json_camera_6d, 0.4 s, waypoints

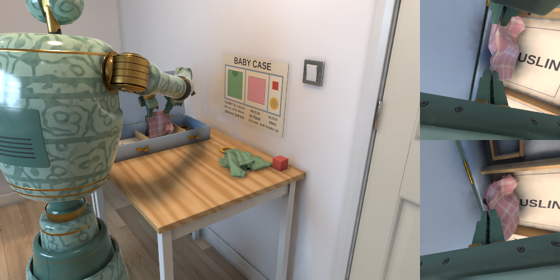R -213 -145 1668, -43 72 54, 51 69 -51, 3. L -287 -125 1613, -9 63 77, 50 70 -51, 2. Base. Camera 592, 0 -93 -36
{"right": {"position": [-0.213, -0.145, 1.668], "rotation": [0.741, -0.058, 0.669, 0.513, 0.692, -0.508], "gripper": 0.003}, "left": {"position": [-0.287, -0.125, 1.613], "rotation": [0.862, -0.339, 0.378, 0.499, 0.697, -0.515], "gripper": 0.002}, "base": [0.000, 0.000, 0.000]}

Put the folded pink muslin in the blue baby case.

{"right": {"position": [-0.174, -0.065, 1.638], "rotation": [0.755, -0.044, 0.655, 0.537, 0.615, -0.578], "gripper": 0.000}, "left": {"position": [-0.249, -0.046, 1.583], "rotation": [0.851, -0.359, 0.384, 0.525, 0.616, -0.588], "gripper": 0.000}, "base": [0.000, 0.000, 0.001]}
